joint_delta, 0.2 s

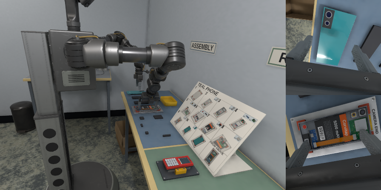R joints 94 19 -123 107 -31 -6 -90, 481 -37 43, 6 44 -89, 99 -13 0, 110. L joints 101 37 -126 95 -60 7 -39, 538 327 64, 0 0 -100, -10 -99 0, 88. Torso joints 753. Base. Camera 71 -947 500, 35 87 -35, 93 -35 6

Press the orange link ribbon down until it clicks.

R525438491450438559511460 L500501500499501500498500 B500500500
